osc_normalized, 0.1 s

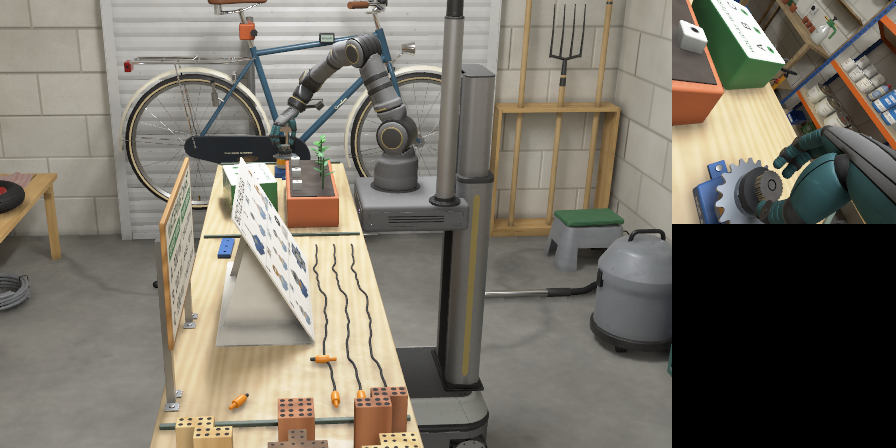R 390 -248 108, 0 -1 -100, 89 46 -1, 34, tips 12 16 104, 20 63 105, 5 63 105. Base. Camera 383 2316 766, -6 -94 -34, -100 6 0

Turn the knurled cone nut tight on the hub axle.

[0.004, 0.002, -0.008, -0.002, -0.007, 0.337, 0.14, 0.000, 0.000, 0.000, 0.000, 0.000, 0.000, 0.000, 0.000, 0.000, 0.000, 0.000, 0.000]
